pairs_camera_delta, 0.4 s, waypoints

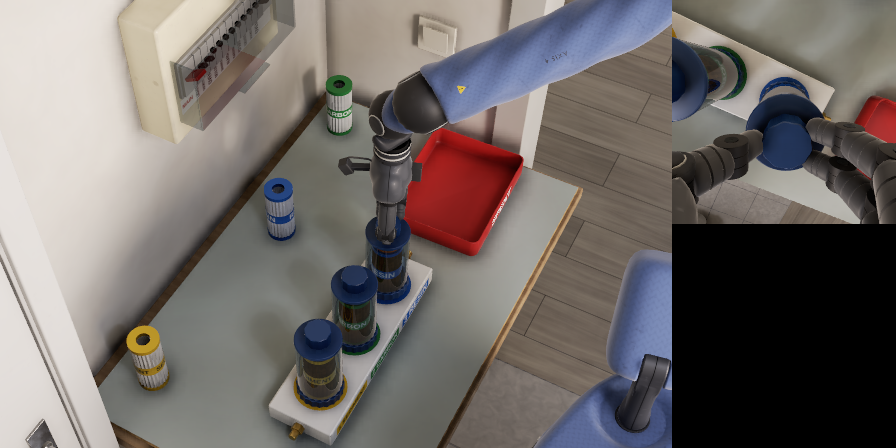R 91 -2 1794, 1 63 78, 13 -77 62, 33, tips 0 -28 176, 15 28 177, -15 27 178. Camera 2472, -1 -63 -77

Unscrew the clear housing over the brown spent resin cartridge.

position x=-1 y=+0 z=-1 rotation rx=+0.1 ry=+13.8 rz=+17.0 grip=+10 thumb thumb_x=+0 thumb_y=-6 thumb_z=+0 index index_x=+0 index_y=+5 index_z=+0 middle middle_x=+0 middle_y=+5 middle_z=+0
